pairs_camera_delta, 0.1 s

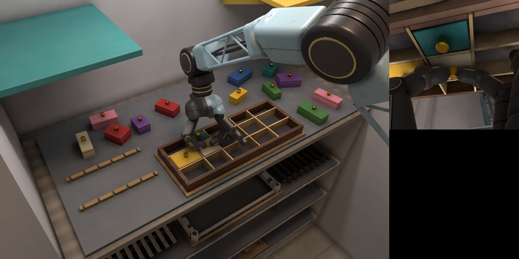R 44 51 1035, 12 90 43, 94 -24 23, 10, tips 0 -20 157, 30 97 176, 0 14 160, -30 107 171. Camera 793, 0 -74 -67

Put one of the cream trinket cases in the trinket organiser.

position x=+0 y=+1 z=+0 rotation rx=-0.1 ry=+0.0 rz=+0.0 grip=+2 thumb thumb_x=+0 thumb_y=-1 thumb_z=+0 index index_x=+0 index_y=+0 index_z=+0 middle middle_x=+0 middle_y=+1 middle_z=+0 ring ring_x=+0 ring_y=+0 ring_z=+0
